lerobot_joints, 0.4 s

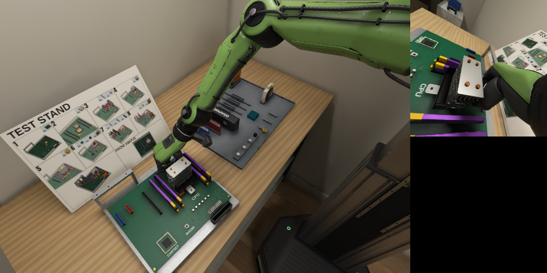R joints -51 75 79 -5 96, 282 -614 57, 2 0 -100, 90 -44 2, 11, tips 15 28 124, 16 63 125, 7 45 70, -10 42 62. Torso joints 829. Base. Camera 523 -263 730, -48 -40 -78, -63 77 0
{"j1.pos": -50.7, "j2.pos": 75.3, "j3.pos": 78.6, "j4.pos": -4.7, "j5.pos": 96.3, "grip.pos": 11, "thumb_x.pos": 14.9, "thumb_y.pos": 28.1, "thumb_z.pos": 124.5, "index_x.pos": 16.1, "index_y.pos": 63.3, "index_z.pos": 125.2, "middle_x.pos": 6.5, "middle_y.pos": 44.7, "middle_z.pos": 69.9, "ring_x.pos": -9.9, "ring_y.pos": 41.8, "ring_z.pos": 62.4, "t1.pos": 829.5, "forward.pos": 0.0, "left.pos": 0.0, "turn_left.pos": 0.0}

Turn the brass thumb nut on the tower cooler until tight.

{"j1.pos": -50.7, "j2.pos": 75.3, "j3.pos": 78.6, "j4.pos": -4.7, "j5.pos": 96.4, "grip.pos": 0, "thumb_x.pos": 3.9, "thumb_y.pos": 37.8, "thumb_z.pos": 124.7, "index_x.pos": 27.2, "index_y.pos": 55.1, "index_z.pos": 125.4, "middle_x.pos": 6.5, "middle_y.pos": 44.6, "middle_z.pos": 69.0, "ring_x.pos": -9.9, "ring_y.pos": 41.8, "ring_z.pos": 62.5, "t1.pos": 829.5, "forward.pos": 0.1, "left.pos": 0.0, "turn_left.pos": 0.0}
